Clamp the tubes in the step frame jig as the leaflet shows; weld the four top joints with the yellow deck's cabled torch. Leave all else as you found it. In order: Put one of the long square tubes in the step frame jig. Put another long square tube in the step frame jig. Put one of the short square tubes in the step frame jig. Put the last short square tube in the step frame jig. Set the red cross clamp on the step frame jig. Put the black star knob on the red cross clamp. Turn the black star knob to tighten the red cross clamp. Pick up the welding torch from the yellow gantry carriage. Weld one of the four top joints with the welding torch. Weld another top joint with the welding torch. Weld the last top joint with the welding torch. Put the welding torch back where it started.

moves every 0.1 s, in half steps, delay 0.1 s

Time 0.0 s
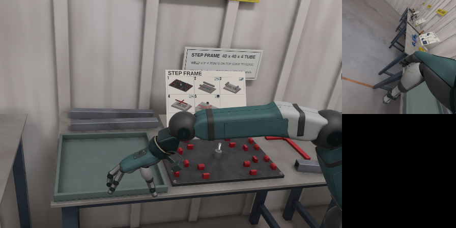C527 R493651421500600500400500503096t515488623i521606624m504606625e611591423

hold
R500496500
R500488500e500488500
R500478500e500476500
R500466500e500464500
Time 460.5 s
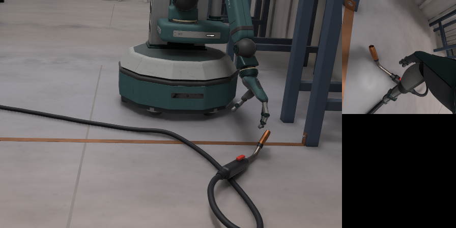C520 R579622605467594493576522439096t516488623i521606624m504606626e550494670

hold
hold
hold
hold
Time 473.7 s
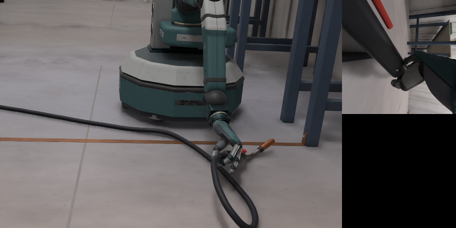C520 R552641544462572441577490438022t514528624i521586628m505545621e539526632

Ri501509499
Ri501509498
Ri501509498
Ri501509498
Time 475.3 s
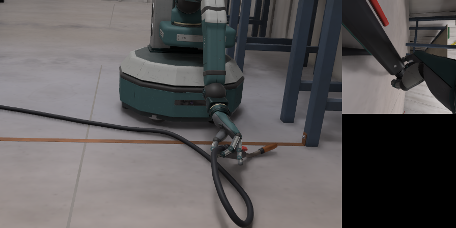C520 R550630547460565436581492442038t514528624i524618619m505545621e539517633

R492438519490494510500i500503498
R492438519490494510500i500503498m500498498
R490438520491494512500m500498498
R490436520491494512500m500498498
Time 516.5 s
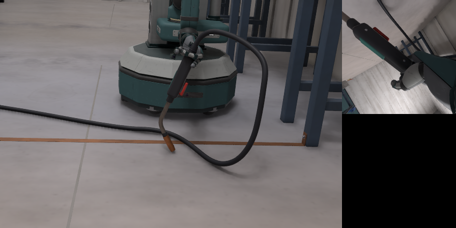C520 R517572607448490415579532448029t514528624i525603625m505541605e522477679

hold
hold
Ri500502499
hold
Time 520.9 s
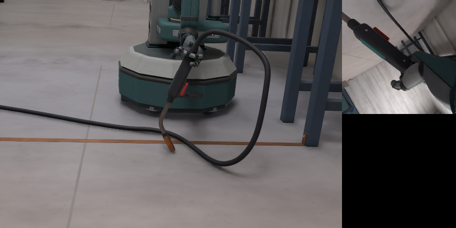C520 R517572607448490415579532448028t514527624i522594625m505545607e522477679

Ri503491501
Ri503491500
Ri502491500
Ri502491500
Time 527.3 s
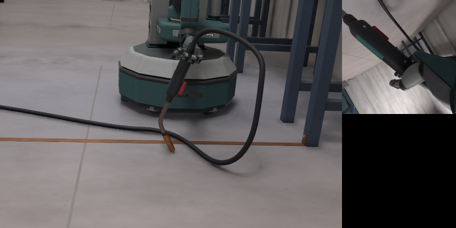C520 R517573607448490415579533448013t517526625i519550618m504557622e522477679

R502504499
R499508498
R499512498501500502500
R499514498
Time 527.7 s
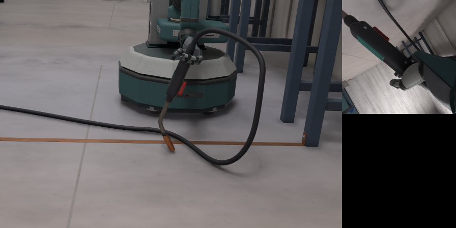C520 R517574606448490415579533448012t517526625i519550618m504557622e522478678

R500514500
R500514500501500502500
R500514500
R500514500
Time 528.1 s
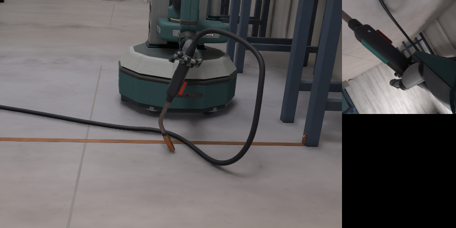C520 R517577606448490415578534448012t517527625i519550618m504557622e522480676

R500514500501500502500
R500514500
R500512500
R500512500500500503500
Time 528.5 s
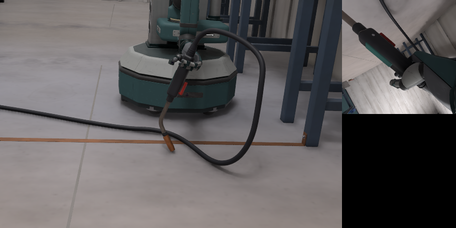C520 R517579606448490415578534448012t517527625i519550618m504557622e522482674

hold
R501504502501500502500
R501502502
hold
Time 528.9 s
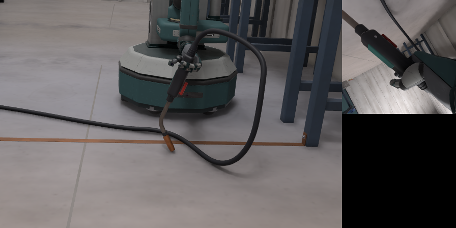C520 R516580606448489415578535448012t517527625i519550618m504557622e522483674

hold
Ri501500500m501493496
Ri501499500
Rm500493496
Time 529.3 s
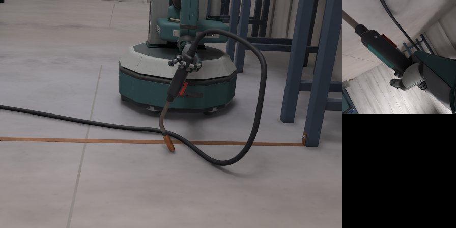C520 R516580606448490415578535448010t517527625i520551619m505551619e522483674

Ri501497499m500493495
Ri501496498m500493495
Ri500495498m500494495
Ri500495498
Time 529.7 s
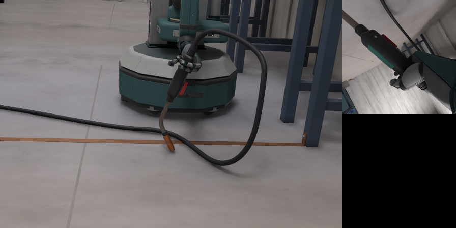C520 R516580606448490415578535448004t517527625i521549618m505543613e522483674

hold
Ri500501501
Ri499503501
Ri499504501
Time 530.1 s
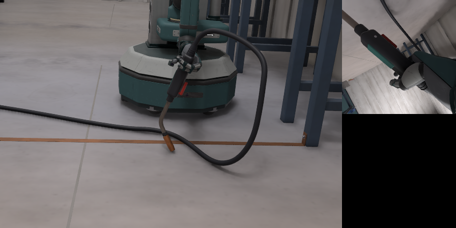C520 R516580606448489415578535448005t517527625i521550619m505542612e522483674

hold
Ri499500500
Ri499498500
Ri499497499
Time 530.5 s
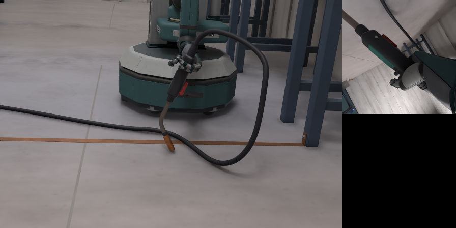C520 R516580606448489415578535448005t517527625i520552619m505542612e522483674

hold
hold
hold
hold
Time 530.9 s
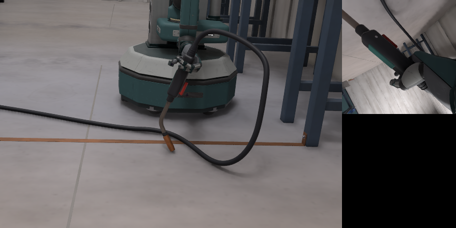C520 R516580606448489415578535448004t517527625i520551619m505541611e522483674

R500504500
R497510500
R497512500498500501500
R500514500
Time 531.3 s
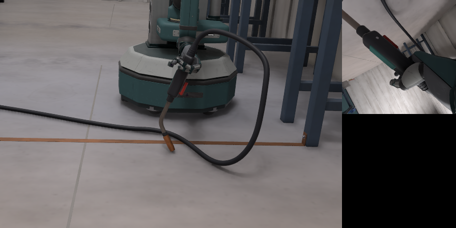C520 R516581606448489415578535448004t517527625i520551619m505541611e522485672

R500512500
hold
hold
R500500500500500500500
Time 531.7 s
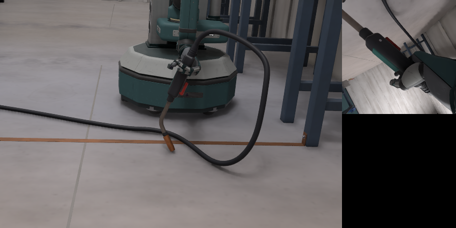C520 R516582606448489415578535448004t517527625i520551619m505541611e522486671

hold
hold
hold
hold
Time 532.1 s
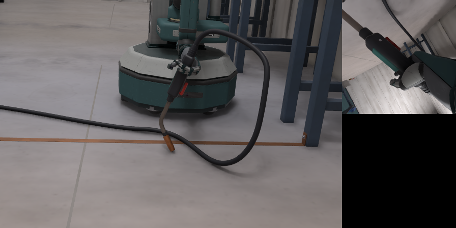C520 R516582606448489415578535447004t517527625i520551619m505541611e522486671

Ri499501502m500498497
Ri499505501
Ri499504500m500498497
Ri499504500
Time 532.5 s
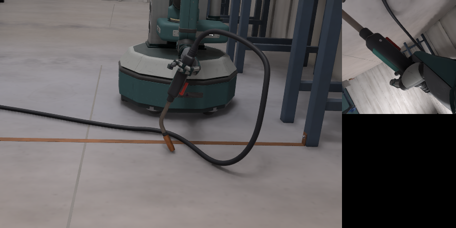C520 R516582606448489415578535447006t517527625i519556620m505539608e522486671

Ri499504500
Ri500504500m500499498
Ri500505501m500498498
Ri500506501m500497497
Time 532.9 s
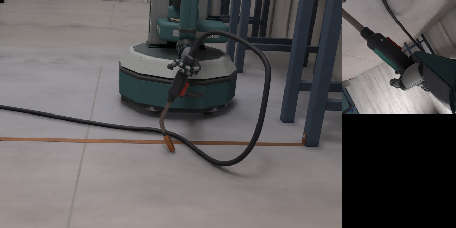C520 R516582606448488415577535447008t517527625i519561620m505539607e522486671

Ri500506501m500496498
Ri500506501
Ri500506501m501498500
Rm501499501
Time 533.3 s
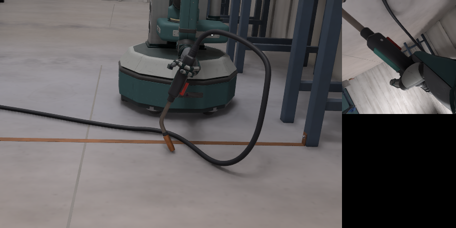C520 R516583606448488415577535447010t517527625i519568621m505537607e522486671

Ri502498501m500501502
Ri502508501m500502501
Ri501508501m500502500
Ri501508501
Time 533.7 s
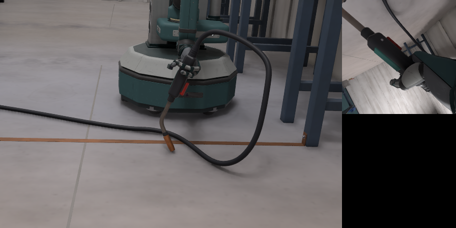C520 R516583606448488415577535447015t517527625i520575623m505540609e522486671

Ri501508501m500499497
Ri501508501m500497496
Ri501508500m500495495
Ri501508500m500496498
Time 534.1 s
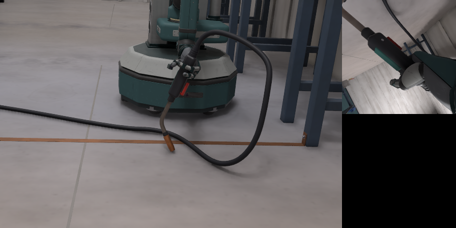C520 R516582606448488415577535447020t517527625i522585624m505538605e522486671

Ri501508500m500496500
Ri501508499m500497500
Ri500508499m500498501
Ri500508499m500500502
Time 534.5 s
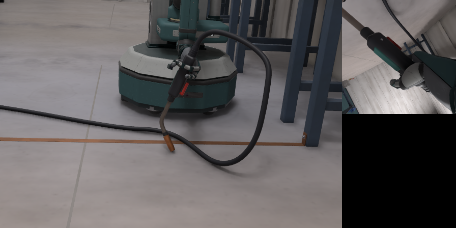C520 R516583606448488415577535447024t517527625i523594623m505537607e522486671

Ri500508498m500502502
Ri498497502m500503501
Ri499503500m500503500
Ri501508498m500502499
